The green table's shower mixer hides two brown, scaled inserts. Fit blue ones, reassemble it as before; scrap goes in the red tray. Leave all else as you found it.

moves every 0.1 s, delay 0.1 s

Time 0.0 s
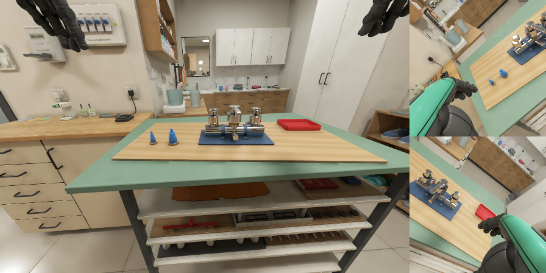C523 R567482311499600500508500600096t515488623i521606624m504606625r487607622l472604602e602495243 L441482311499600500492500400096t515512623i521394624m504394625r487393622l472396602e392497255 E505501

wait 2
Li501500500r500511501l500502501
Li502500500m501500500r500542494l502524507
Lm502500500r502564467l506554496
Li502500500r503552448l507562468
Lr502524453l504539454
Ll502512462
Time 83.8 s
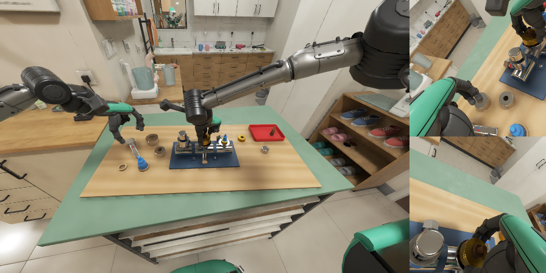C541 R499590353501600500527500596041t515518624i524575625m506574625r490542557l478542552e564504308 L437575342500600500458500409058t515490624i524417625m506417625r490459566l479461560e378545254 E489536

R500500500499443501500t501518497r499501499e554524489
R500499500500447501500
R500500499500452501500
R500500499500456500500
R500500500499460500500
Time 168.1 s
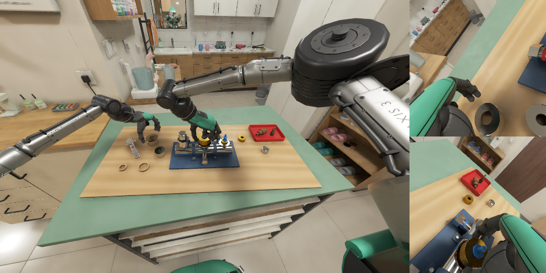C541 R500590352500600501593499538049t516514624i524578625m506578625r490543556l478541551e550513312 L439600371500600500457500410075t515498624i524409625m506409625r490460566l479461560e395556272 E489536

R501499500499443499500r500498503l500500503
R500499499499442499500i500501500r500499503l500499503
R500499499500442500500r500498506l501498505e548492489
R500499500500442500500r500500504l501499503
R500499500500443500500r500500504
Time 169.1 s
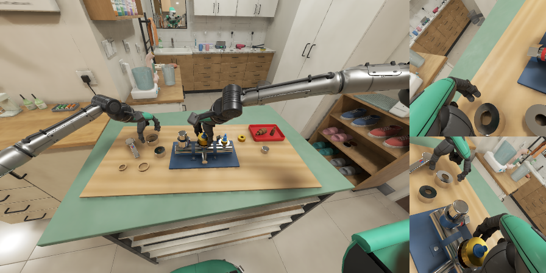C541 R500589352501600500434500575052t515513624i524580625m506580625r490541565l478540558e589514301 L439600371500600500457500410075t515498624i524409625m506409625r490460566l479461560e394556272 E489536

R500499501500461501500r500499501
R500499501499461501500l500499501
R500500501499460500500
R500501501499459500500
R500500501500454500500
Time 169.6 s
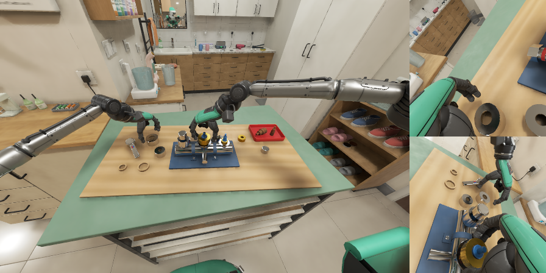C541 R500589352501600501401501516052t515513624i524580625m506580625r490540566l478539559e590525304 L439600371500600500457500410075t515498624i524409625m506409625r490460566l479461560e394556272 E489536

R500500500500448500500e472521518
R499500499500443499500
R499500499499442499500e448509522
R499500500499442499500
R500499500500442499500
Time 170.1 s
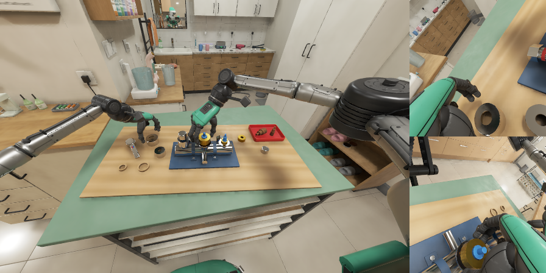C541 R500589352500600501422500437052t515513624i524580625m506580625r490540566l478539559e577532311 L439600371500600500457500410075t515498624i524409625m506409625r490460566l479461560e394556272 E489536

R500501499500441498500e439503509
R500500499501442498500
R500499500501448497500
R501499500501457497500e463495499
R501499500500472497500
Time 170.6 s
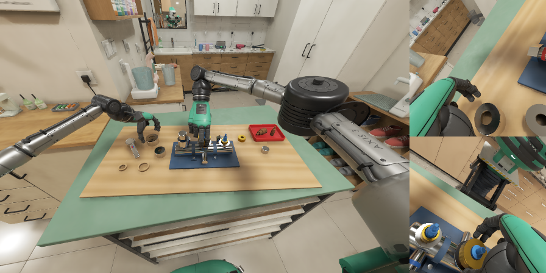C541 R500589352499600500512500401052t515513624i524580625m506580625r490540566l478539559e547533315 L439600371500600500457500410075t515498624i524409625m506409625r490460566l479461560e394556272 E489536

R501499500501487498500
hold
hold
hold
R500499500500499500500t500504500i500496500m500496500
Rt500505500i500495500m500495500
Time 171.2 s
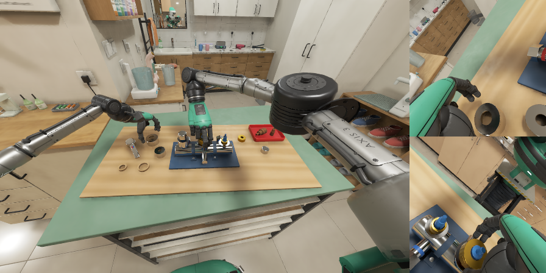C541 R500589352500600501523501403052t515513624i524580625m506580625r490540566l478539559e544532315 L439600371500600500457500410075t515498624i524409625m506409625r490460566l479461560e394556272 E489536

hold
R500500500t499500500i500495500m500495500
R500500500500502500500t500504500i500499500m500499500
R500500500500506500500t500511499i499496500m500497499r500500498l501501498
R500500500500518500500t501518497i499494499m500494498r500500497
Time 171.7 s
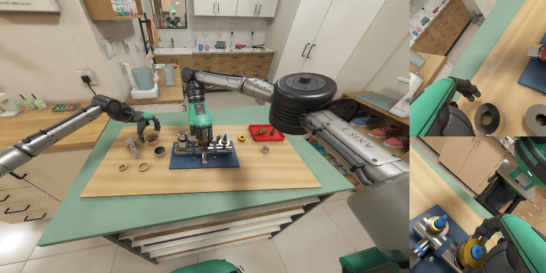C541 R500589352500600501523501403044t515515625i524575625m506575625r490540566l478539559e544532315 L439600371500600500457500410075t515498624i524409625m506409625r490460566l479461560e394556272 E489536

R500500500500531500500i499493499l501501497
R500500499500544501500t502518497i499490499m500491498r500500497e537500501
R501500499500553502500i499490498r500500497l500500498
R501500499500559502500l500500498
R501500500500561502500m500492498r500500497l500500498e563497489
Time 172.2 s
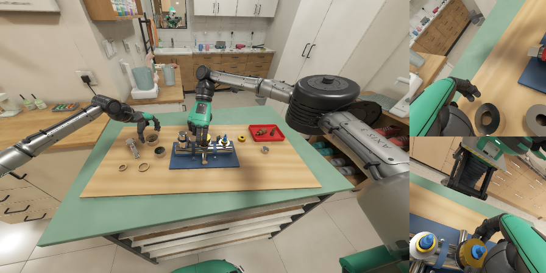C541 R500589352500600501458501409041t515517624i524574625m506573625r490540562l479540556e563533315 L439600371500600500457500410075t515498624i524409625m506409625r490460566l479461560e394556272 E489536

R501500500500560501500
R501499500500560501500t503519497r500501497l500501498
R501500500500559502500e549487478
R501499500501557502500
R501499500501551502500r500501498l500501498e526472482
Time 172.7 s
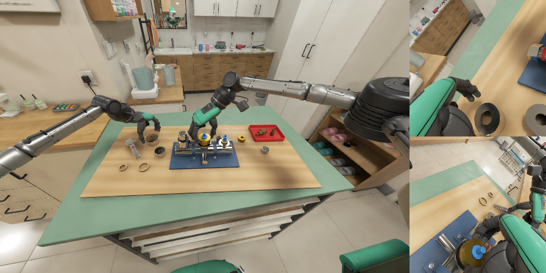C541 R500589353501600500401501489041t515518625i524574625m506574625r490541558l478541553e588527306 L439600371500600500457500410075t515498624i524409625m506409625r490460566l479461560e394556272 E489536

R501500499501545501500
R501499499501541501500
R501499499500539501500
R501500499500538501500t503517496r500502499e496486498
R500500499500537500500e497503503
